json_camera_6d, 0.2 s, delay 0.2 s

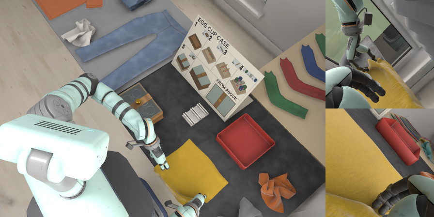R 137 391 1157, 2 42 91, 75 -61 27, 28, tips 13 19 105, 18 59 106, 4 60 106. L -16 226 1164, 1 43 90, -66 -67 33, 44, tips 12 -11 104, 18 -67 105, 3 -68 105. Base. Camera 1228, 0 -43 -90
{"right": {"position": [0.137, 0.391, 1.157], "rotation": [-0.665, -0.673, 0.324, 0.746, -0.610, 0.267], "gripper": 0.028, "thumb": [0.013, 0.019, 0.105], "index": [0.018, 0.059, 0.106], "middle": [0.004, 0.060, 0.106]}, "left": {"position": [-0.016, 0.226, 1.164], "rotation": [-0.749, 0.599, -0.283, -0.663, -0.673, 0.328], "gripper": 0.044, "thumb": [0.012, -0.011, 0.104], "index": [0.018, -0.067, 0.105], "middle": [0.003, -0.068, 0.105]}, "base": [0.000, 0.000, 0.000]}

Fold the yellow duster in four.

{"right": {"position": [0.133, 0.394, 1.155], "rotation": [-0.666, -0.672, 0.324, 0.746, -0.610, 0.267], "gripper": 0.040, "thumb": [0.012, 0.014, 0.105], "index": [0.018, 0.065, 0.106], "middle": [0.004, 0.065, 0.106]}, "left": {"position": [-0.016, 0.226, 1.164], "rotation": [-0.749, 0.599, -0.283, -0.663, -0.673, 0.328], "gripper": 0.044, "thumb": [0.012, -0.011, 0.104], "index": [0.018, -0.067, 0.105], "middle": [0.003, -0.068, 0.105]}, "base": [0.000, 0.000, 0.000]}
